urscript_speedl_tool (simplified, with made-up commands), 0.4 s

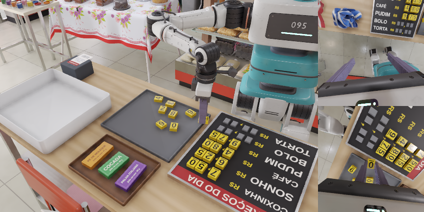R 133 651 762, 0 100 0, -25 0 -97, 27. L 576 415 748, 0 100 0, -93 0 36, 128. Base. Camera 1573, -3 61 79, 100 5 0

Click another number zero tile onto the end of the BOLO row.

right: speedl(in_tool([0.089, -0.011, 0.001, 0.01, -0.01, -1.51]), a=5)
right: rq_move(221)
left: speedl(in_tool([0.000, 0.000, 0.000, 0.00, 0.00, 0.00]), a=5)
left: rq_move(0)
set_base([0.000, 0.000, 0.000])
